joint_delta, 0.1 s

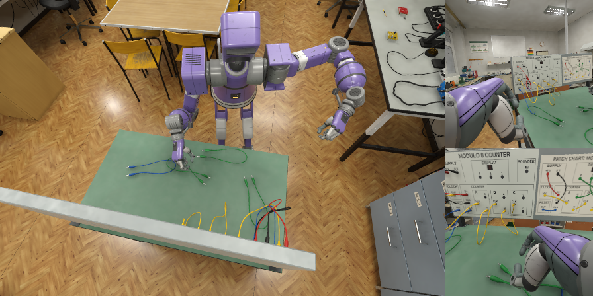R joints 18 13 22 143 35 -84 34, 422 -234 95, 33 47 -82, 91 -39 14, 10, tips 18 29 107, 17 65 108, 6 44 74, -10 40 66. L joints 112 116 -89 120 152 -40 -37, 371 341 234, 21 -63 -75, -89 20 -42, 10, tips 17 -29 107, 18 -64 108, 6 -44 74, -10 -41 66. Torso joints 432. Base. Camera 855 -52 1018, -49 -3 -87, 2 100 -4

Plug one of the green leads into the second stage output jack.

R499497487498487507503499t500499500i500500500m500500500r500500500 L500500501500500499500500t500500500i500500500m500500500r500500500 B500500500
